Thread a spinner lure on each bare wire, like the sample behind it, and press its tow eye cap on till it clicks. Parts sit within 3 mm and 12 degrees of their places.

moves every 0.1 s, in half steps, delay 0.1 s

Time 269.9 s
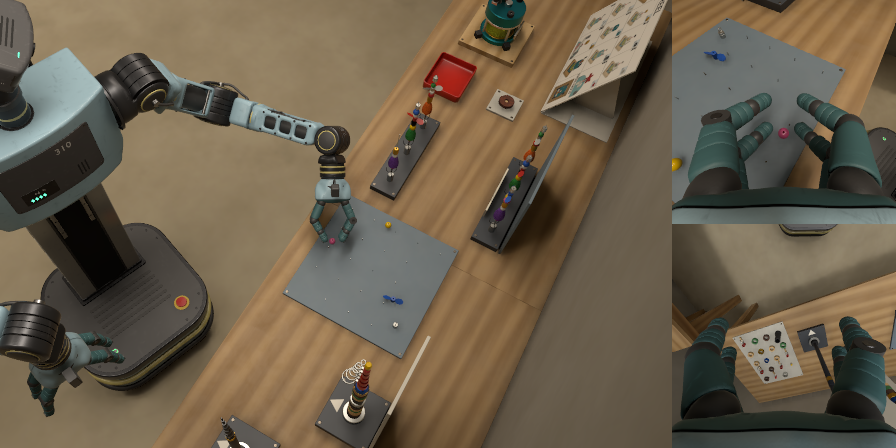C562 R407776325500600500574500567112t519434631i519566631m481566631r481434631e333735337 L514850429504559419400500495025t519521631i519479631m481479631r481520631e441825503

hold
hold
L497502504
L497508504
L497516504
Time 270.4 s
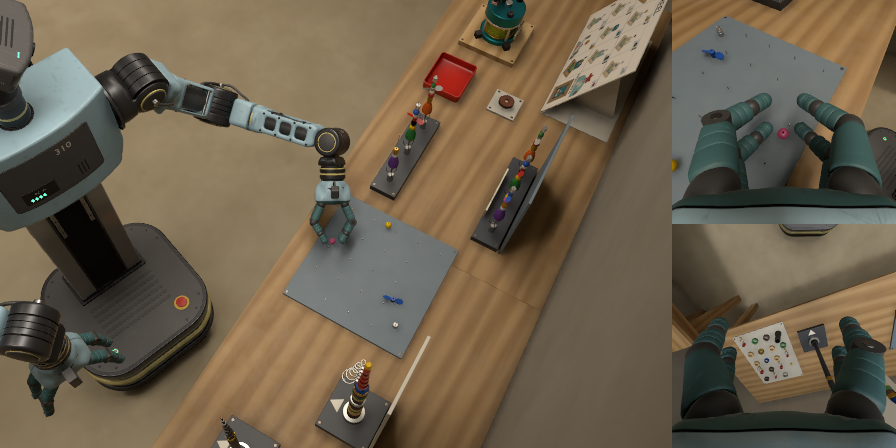C562 R407776325500600500574500567112t519434631i519566631m481566631r481434631e333735337 L514851429504559419400500495025t519521631i519479631m481479631r481520631e441826503

L498522502
L498520502
L498516502
hold
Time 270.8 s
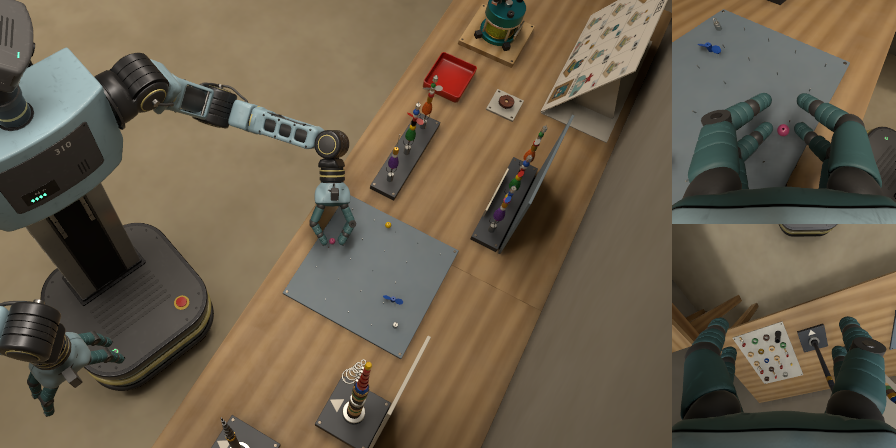C562 R407776325500600500574500567112t519434631i519566631m481566631r481434631e333735337 L514854429504559419400500495025t519521631i519479631m481479631r481520631e440826502

hold
L498500500
hold
hold
hold
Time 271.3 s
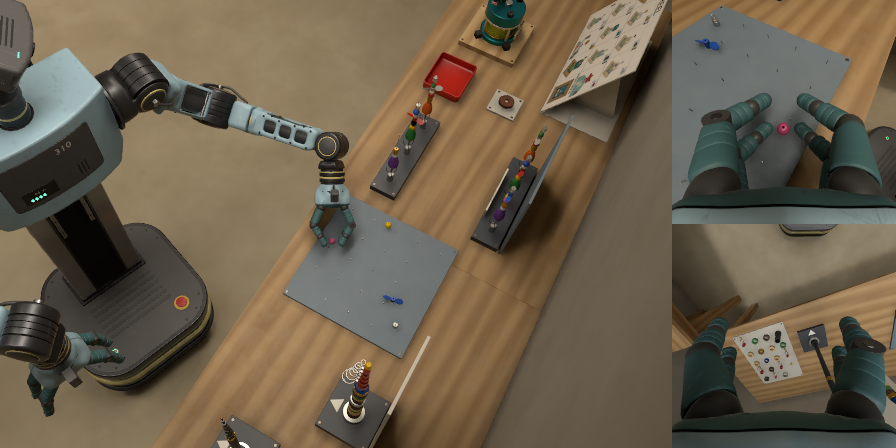C562 R407776325500600500574500567112t519434631i519566631m481566631r481434631e333735337 L514856429504559419400500495025t519521631i519479631m481479631r481520631e440826502

Lt500495500i500505500m500505500r500496500
hold
Lt500495500i500505500r500496500
Lt500495500i500505500m500505500r500496500
Lt500495500i500505500m500505500r500496500
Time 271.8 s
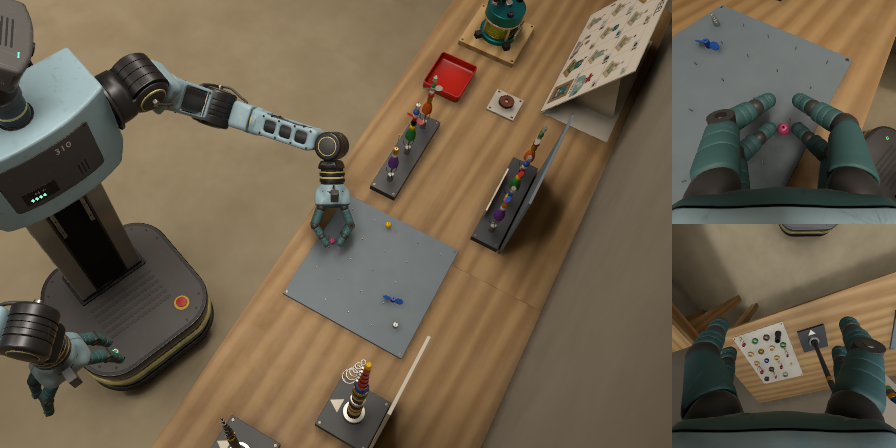C562 R407776325500600500574500567112t519434631i519566631m481566631r481434631e333735337 L514855429504559419400500495015t519515631i519484631m481484631r481516631e440826502

Lt500495500i500505500m500505500r500496500
Lt500495500i500505500m500500501r500501500
Lt500495500i500505500m500499500r500501500
Lt500495500i500505500
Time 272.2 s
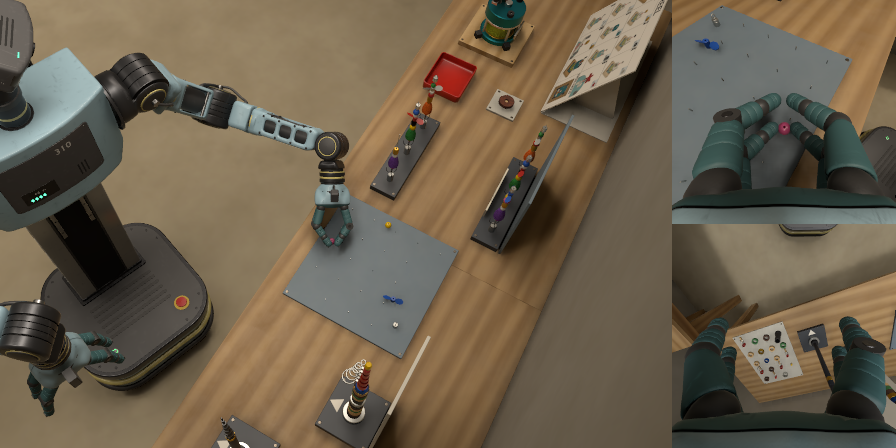C562 R407776325500600500574500567112t519434631i519566631m481566631r481434631e333735337 L514855429504559419400500495003t519509631i519490631m481486632r481515631e440826502

Lt500496500i500505500
L498494500t500497498i500504498m500507498r500494498
L498484502t500494497i500509496m500513496r500489497
L499466504t500497498i500505497m500508498r500493498
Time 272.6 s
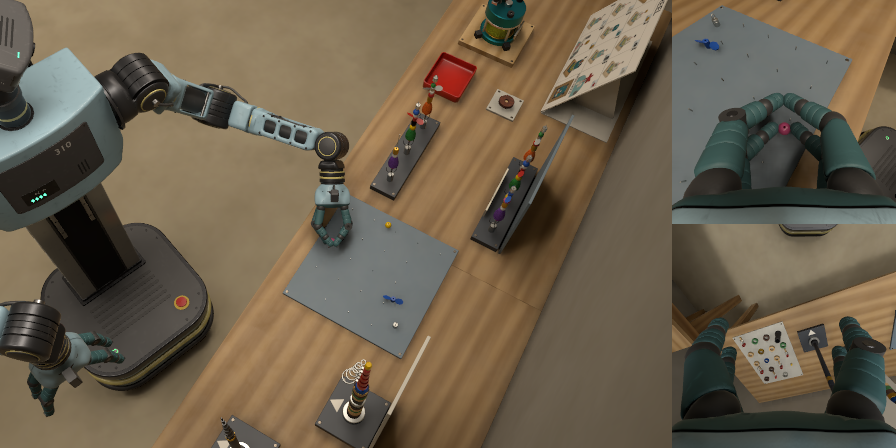C562 R407776325500600500574500567112t519434631i519566631m481566631r481434631e333735337 L514855429504559419400500495000t519506631i519493631m481487631r481514631e440826502

L502446509500498500500
L511426520500488500500
L519410538500474500500
L528402556500462500500
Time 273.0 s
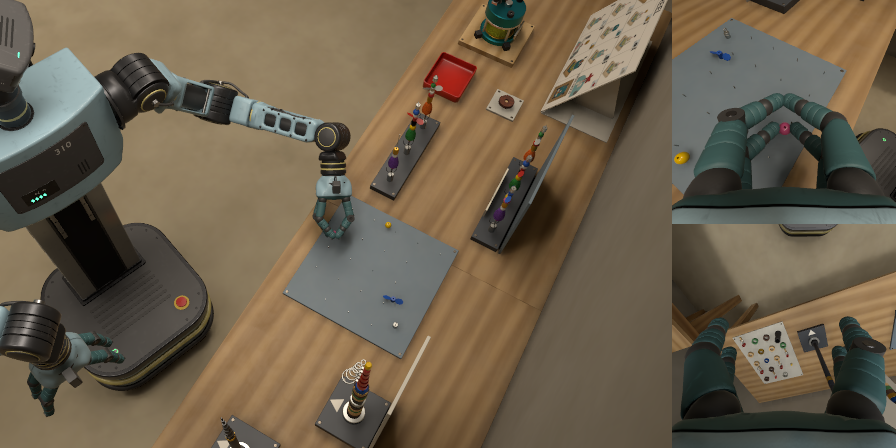C562 R407776325500600500574500567112t519434631i519566631m481566631r481434631e333735337 L515846431507559419400500491000t519506631i519493631m481488631r481514631e441825504

L536402568500456498500
L541406575500454498500
L547410578498454500500i500504498
L548414580498454500500t500498499
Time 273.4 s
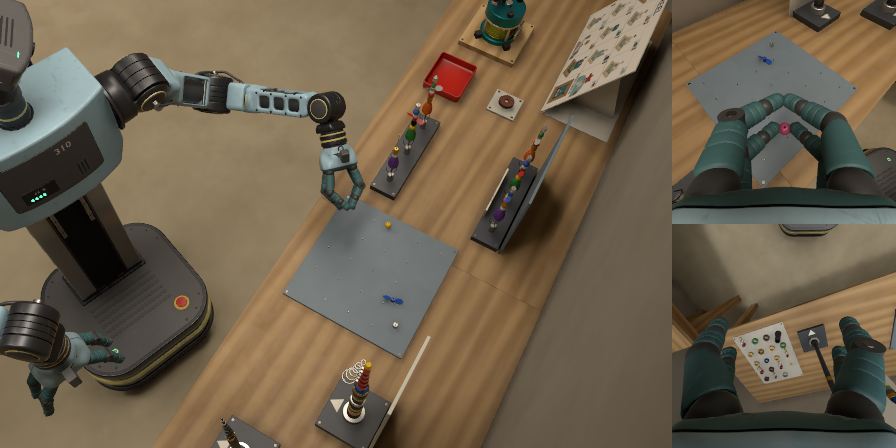C562 R407776325500600500574500567112t519434631i519566631m481566631r481434631e333735337 L522830443527559424406500467000t519506631i519493631m481488631r481514631e439823509

L550418584500454500500
L551422587500454500500
L553424587500454500500e519474520
L556426585500454498500
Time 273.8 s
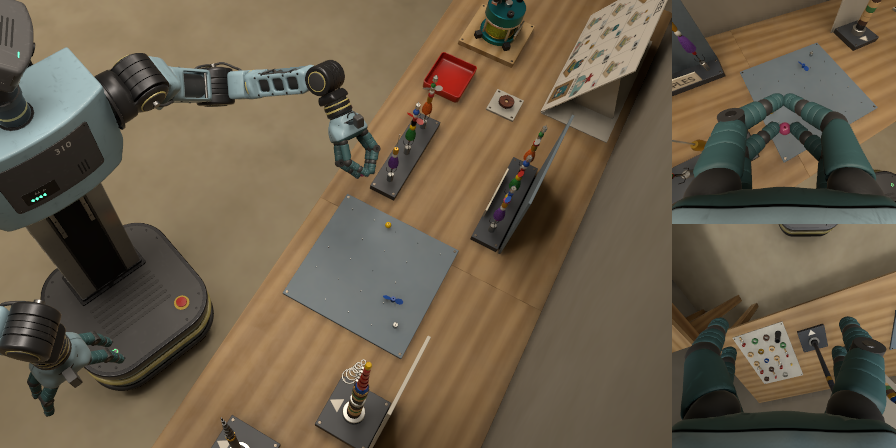C562 R407776325500600500574500567112t519434631i519566631m481566631r481434631e333735337 L531817457545559433418499443000t519506631i519493630m481488631r481514631e440820512

L558428586500454498500
L557436579500460498500
L551448568500472498500
L542464550
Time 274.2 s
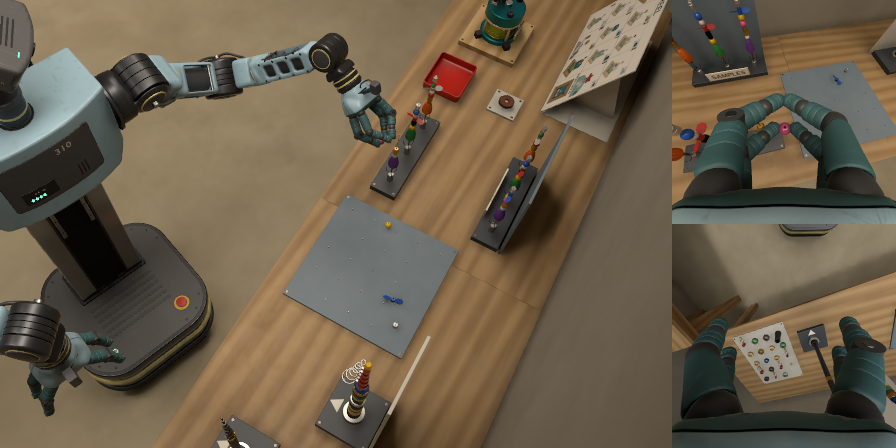C562 R407776325500600500574500567112t519434631i519566631m481566631r481434631e333735337 L542805472561559446434500425000t519506631i519493630m481488631r481514631e445815514

L529478532t500498499
L517488517500498500500
Li500503499
hold
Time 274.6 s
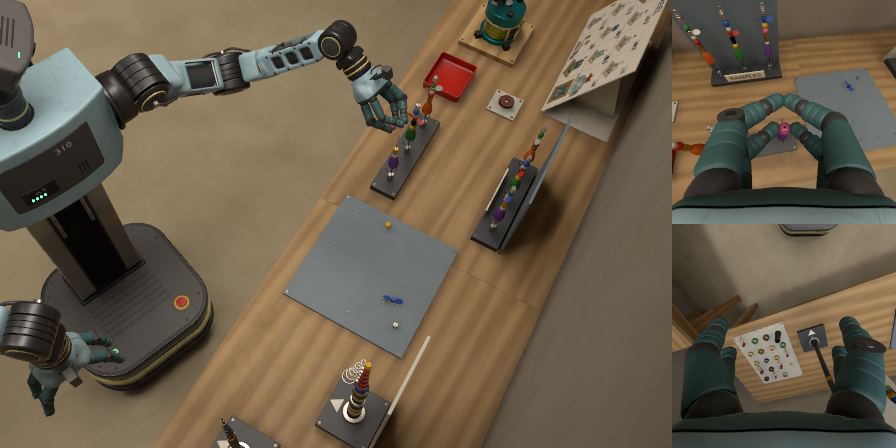C562 R408776325500600500574500567112t519434631i519566631m481566631r481434631e333735337 L547802477563559449437500422000t519506630i519493630m481488631r481514631e449811515

hold
L503498496
L510500492
L517500487
L517500487
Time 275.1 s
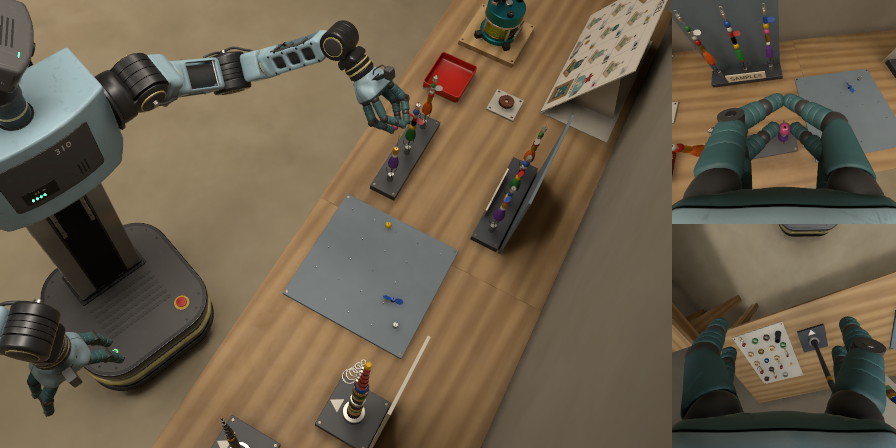C562 R407776325500600500574500567112t519434631i519566631m481566631r481434631e333735337 L548802476563559449437500422000t519506630i519493631m481488631r481514631e449811515

L512500490
L507502493
L503504496
L500504498
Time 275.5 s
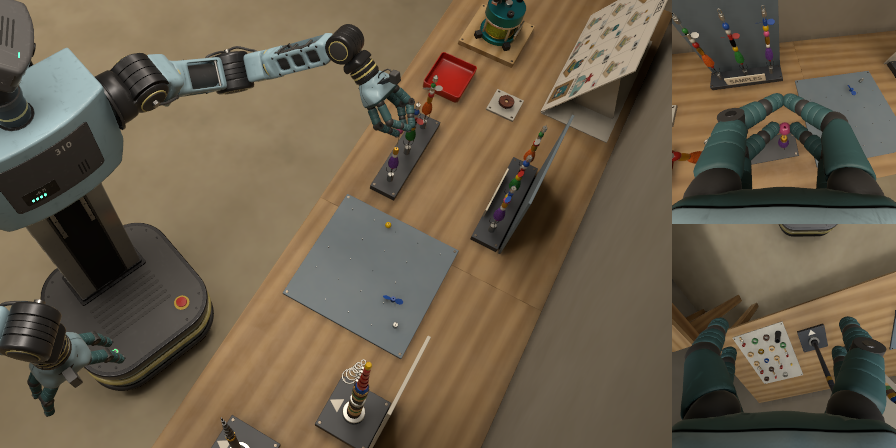C562 R407776325500600500574500567112t519434631i519566631m481566631r481434631e333735337 L551803475563559449437500422000t519506630i519493631m481488631r481514631e451809514

L498504500
L496506499
L496508499
L496510499
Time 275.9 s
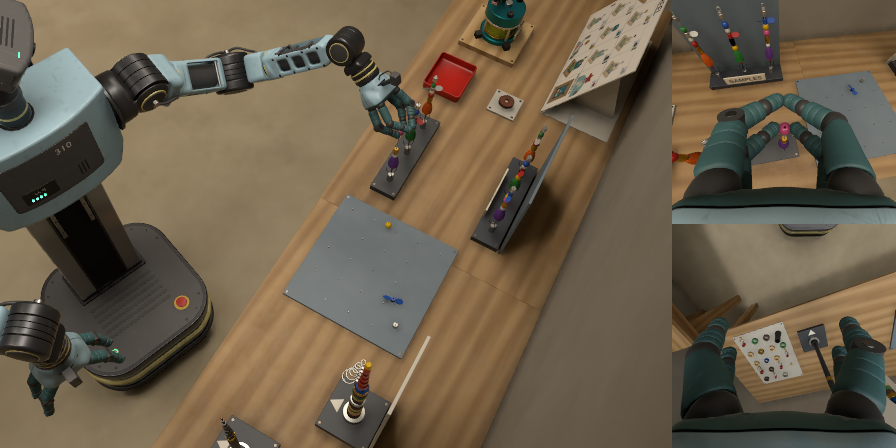C562 R407776325500600500574500567112t519434631i519566631m481566631r481434631e333735337 L551804474563559449437500422000t519506630i519493631m481488631r481514631e451810514

L498514502
L498520502
L496532501
L496544499
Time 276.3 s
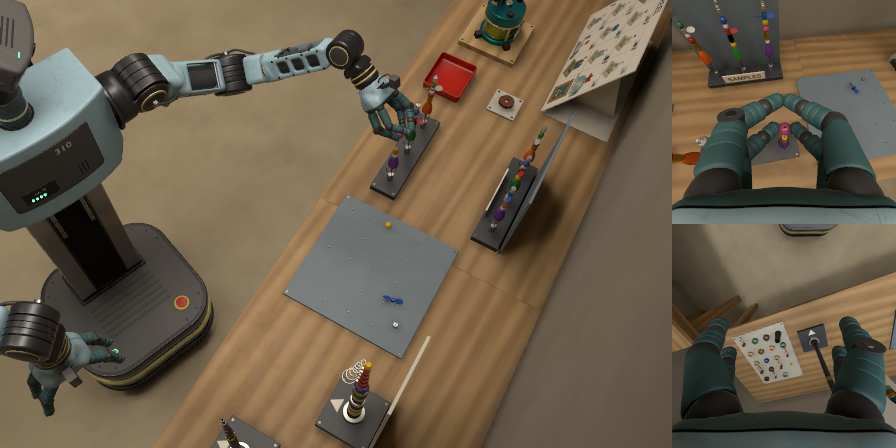C562 R407776325500600500574500567112t519434631i519566631m481566631r481434631e333735337 L551807475563559449437500422000t519506630i519493631m481488631r481514631e450811514

L496550499e482516501
L498548502
L498538502
L496528501
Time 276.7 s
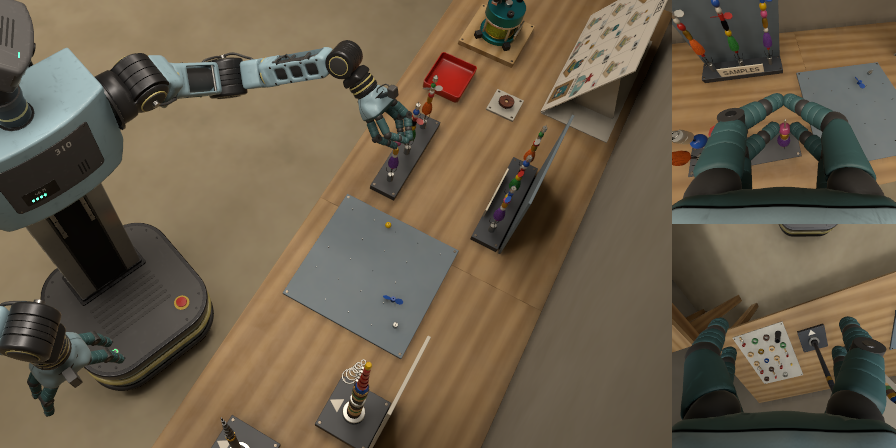C562 R407776325500600500574500567112t519434631i519566631m481566631r481434631e333735337 L551815475563559449437500422000t519506630i519493631m481488631r481514631e448814513

hold
hold
L498500500
hold
hold
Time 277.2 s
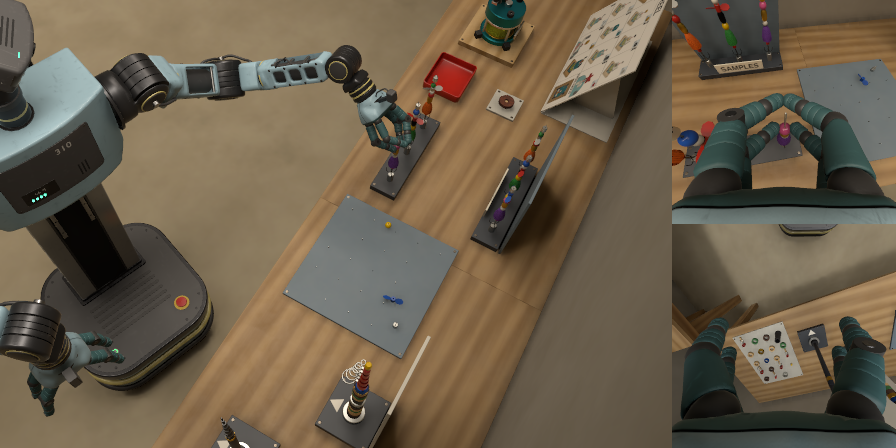C562 R407776325500600500574500567112t519434631i519566631m481566631r481434631e333735337 L551818474563559449437500422000t519506630i519493631m481488631r481514631e446815513

hold
Lt500500499i500502498m500505498r500495498
Lt500506500i500495500m500500499r500500499
Lt500513501i500488501m500494500r500504500
Lt500514501i500486501m500492500r500506500
Lm500492500
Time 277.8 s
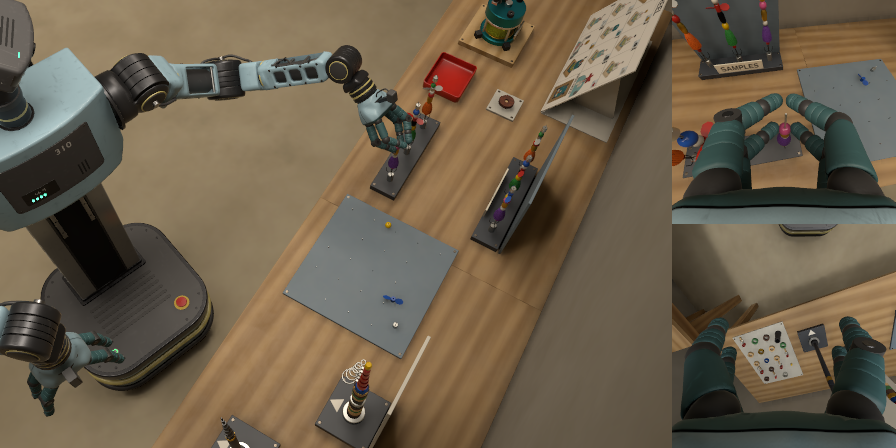C562 R407776325500600500574500567112t519434631i519566631m481566631r481434631e333735337 L551818474563559449437500422013t519515631i519486631m481485631r481516631e446815513

Lt500504500i500495500m500496500
hold
Lt500499500
L496490499
L496478499
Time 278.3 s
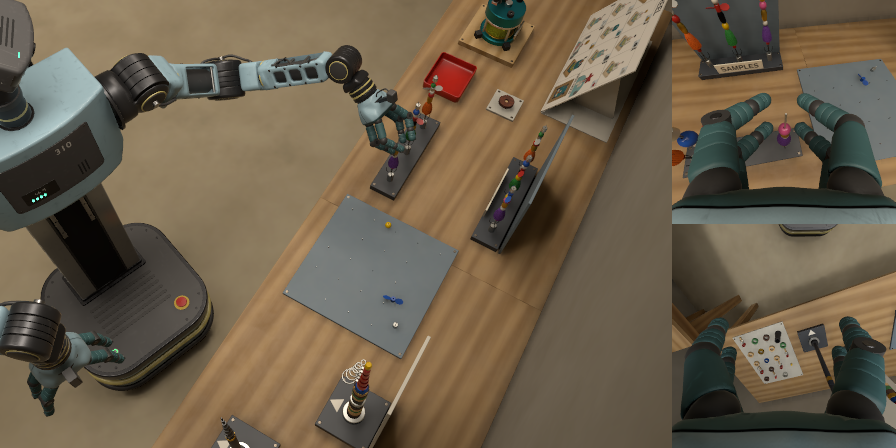C562 R407776325500600500574500567112t519434631i519566631m481566631r481434631e333735337 L551818475563559449437500422026t519521631i519479631m481480631r481521631e446815513

L496454499
L498430500
L496420477
L495430440500496500500
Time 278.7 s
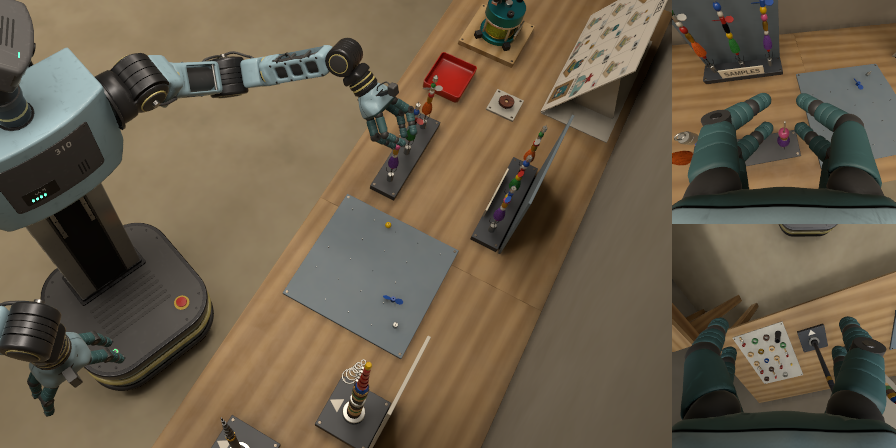C562 R407776325500600500574500567112t519434631i519566631m481566631r481434631e333735337 L551809474563559449437500422025t519520631i519479631m481480631r481521631e449812514

L491466403500494500500
L491510384500494500500
L490552386500494498500
L490586401498494498500e493522482
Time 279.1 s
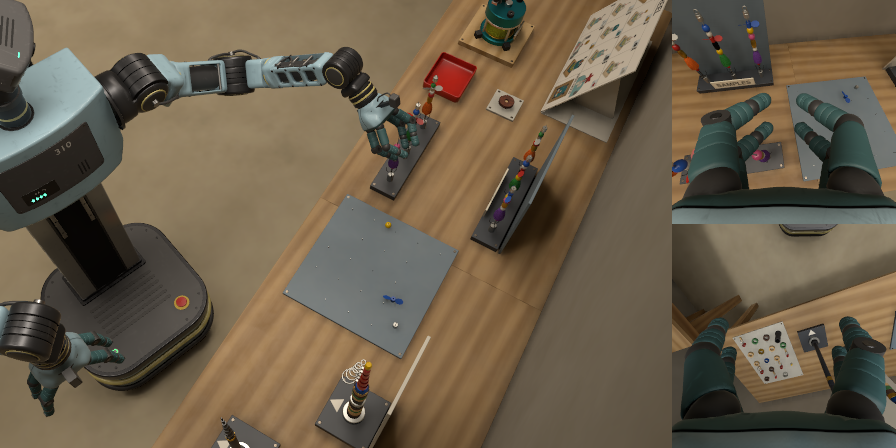C562 R407776325500600500574500567112t519434631i519566631m481566631r481434631e333735337 L550806459564559451440500420025t519520631i519479631m481480631r481521631e453810513

L490608419498492498500
L491624437498492500500
L492632454500492500500
L494638466500494500500
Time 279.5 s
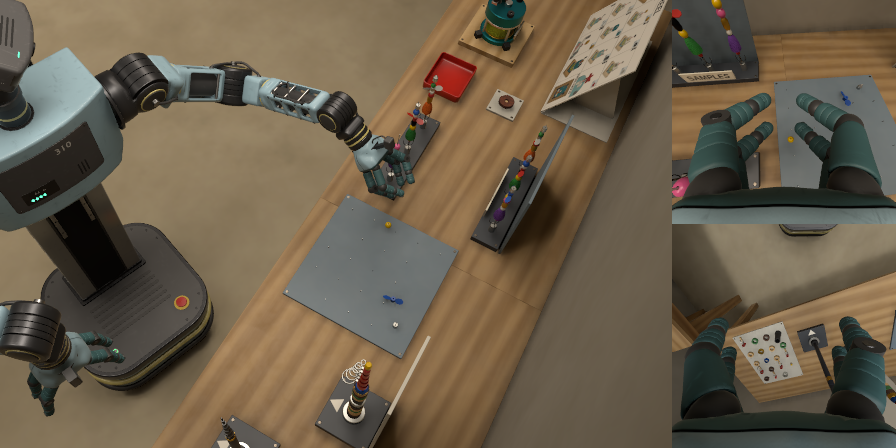C562 R407776325500600500574500567112t519434631i519566631m481566631r481434631e333734337 L550824446567559454444500417025t519520631i519479631m481480631r481521631e451814509

L494630477500494500500
L494612487
L495584493e484520485
L496554497500498500500e491510492
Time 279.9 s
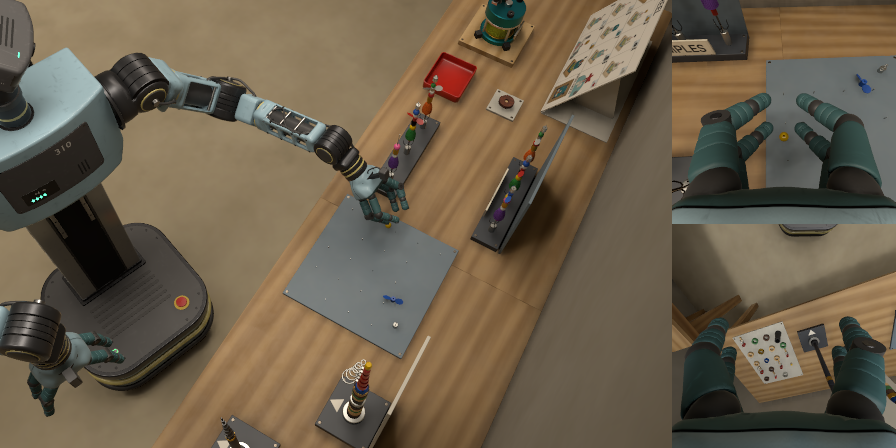C562 R407776325500600500574500567112t519434631i519566631m481566631r481434631e333734337 L549845442568559457446500416025t519520631i519479631m481480631r481521631e446821504

L496530499
L498512502
hold
hold
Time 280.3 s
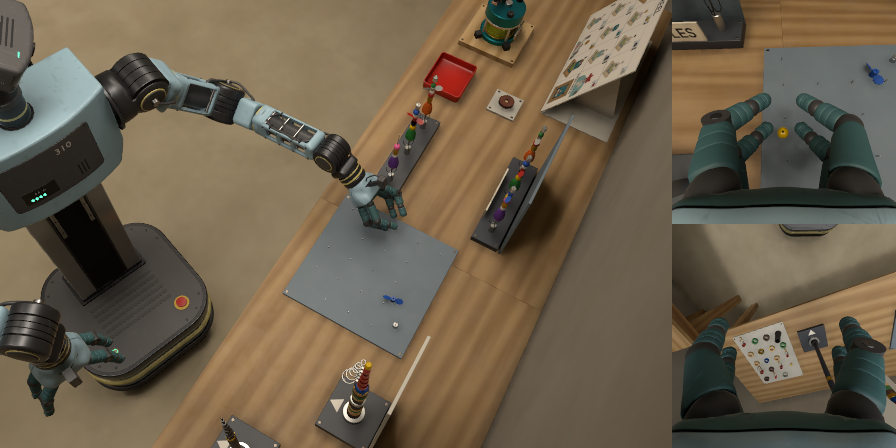C562 R407776325500600500574500567112t519434631i519566631m481566631r481434631e333734337 L549851442568559457447500415025t519520631i519479631m481480631r481521631e445823503

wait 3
L498502502
L498508502
L496516501
L496520501
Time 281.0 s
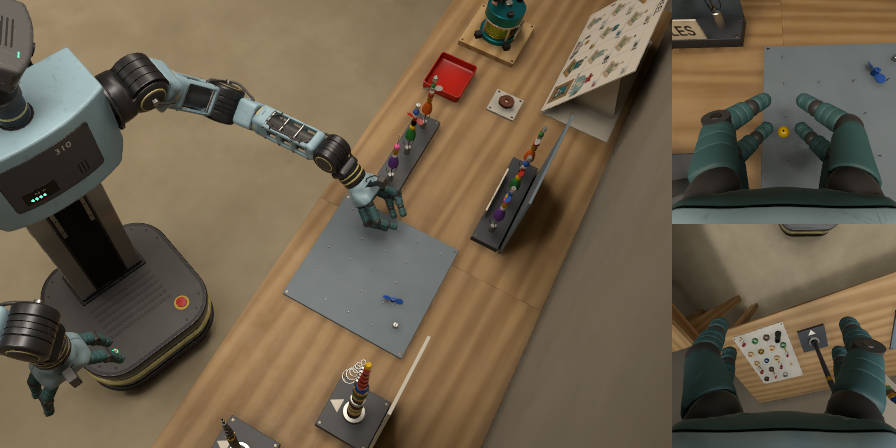C562 R407776325500600500574500567112t519434631i519566631m481566631r481434631e333734337 L549852442568559457447500415025t519520631i519479631m481480631r481521631e445823503

L498520502
L498516502
hold
L498502500
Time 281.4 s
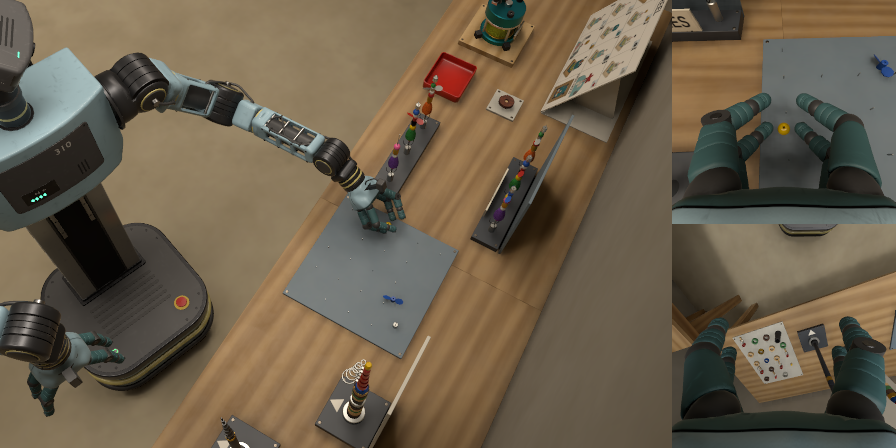C562 R407776325500600500574500567112t519434631i519566631m481566631r481434631e333734337 L549855442568559457447500415025t519520631i519479631m481480631r481521631e444824503

hold
hold
Lt500495500i500505500m500506500r500495500
hold
Lt500495500i500505500r500495500
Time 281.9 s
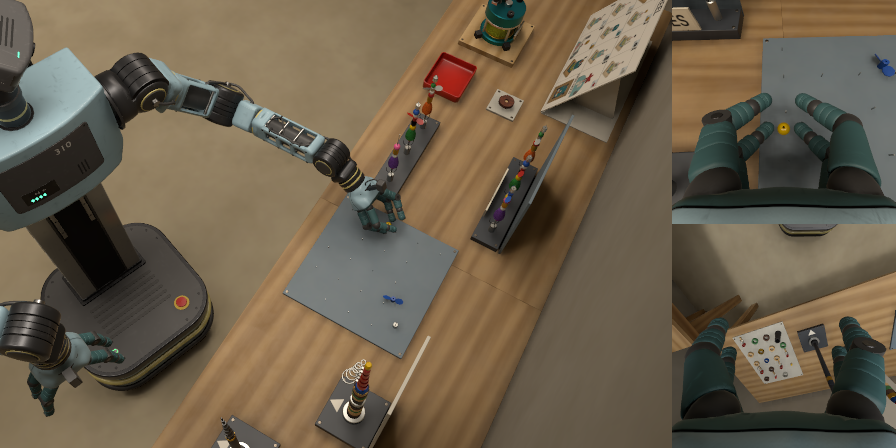C562 R407776325500600500574500567112t519434631i519566631m481566631r481434631e333734337 L549855442568559457447500415019t519517631i519482631m481483631r481518631e444824503

Lt500495500i500505500m500506500r500495500
Lt500495500i500505500m500506500r500495500
Lt500495500i500505500m500506500r500495500
Lt500495500i500505500m500500499r500500499
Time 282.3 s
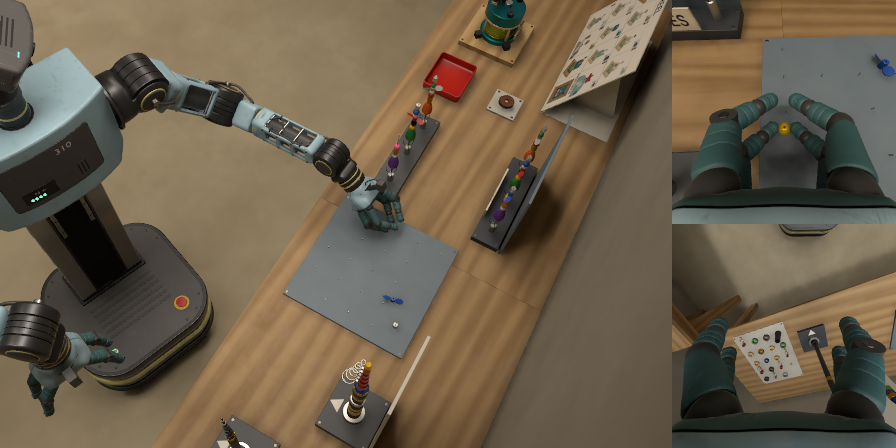C562 R407776325500600500574500567112t519434631i519566631m481566631r481434631e333734337 L549855442568559457447500415009t519512631i519487631m481487632r481515632e444824503

Lt500495500i500505500m500500499r500500499
Lt500495500i500505500
Li500505500
Lt500498499i500504498m500505498r500495499
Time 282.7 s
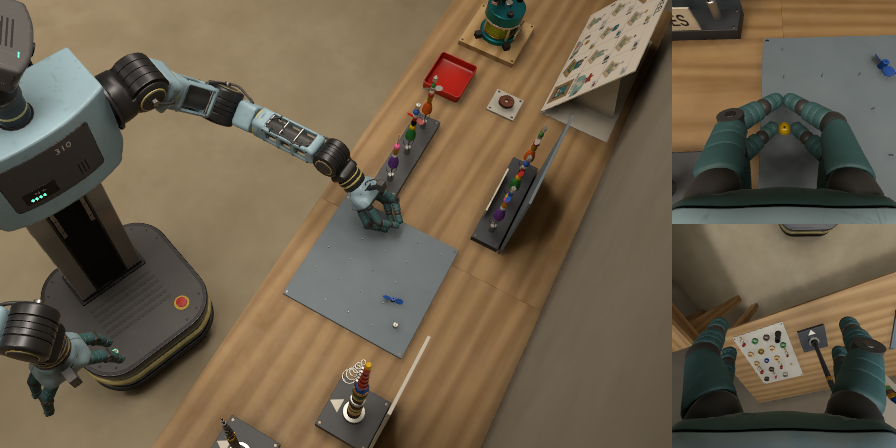C562 R407776325500600500574500567112t519434631i519566631m481566631r481434631e333734337 L549855442568559457447500415000t519506631i519492632m481486631r481515631e444824503

L498490500t500496497i500508496m500510496r500490497
L498478502t500498498i500504497m500506498r500494498
L495456503
L494434509500502500500
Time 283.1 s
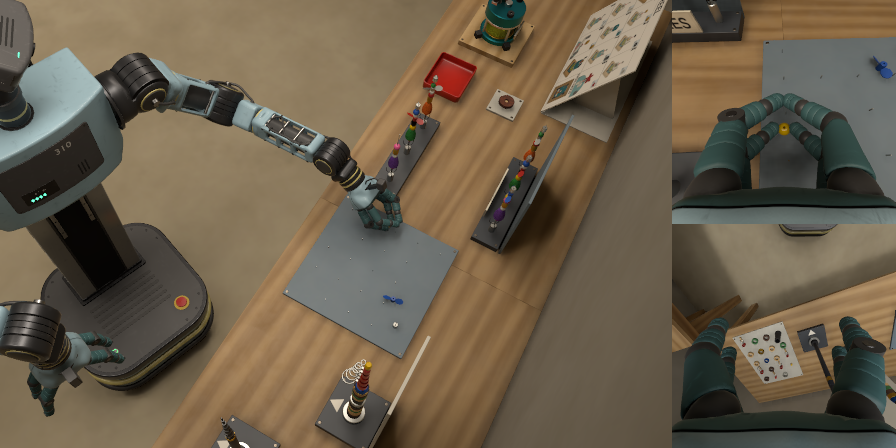C562 R407776325500600500574500567112t519434631i519566631m481566631r481434631e333734337 L549854442568559457447500415000t519506630i519493631m481487631r481514631e444824503

L489410518500504500500
L486394532500506500500
L480386543500506500500m500506498
L478384551500508500500e502464547
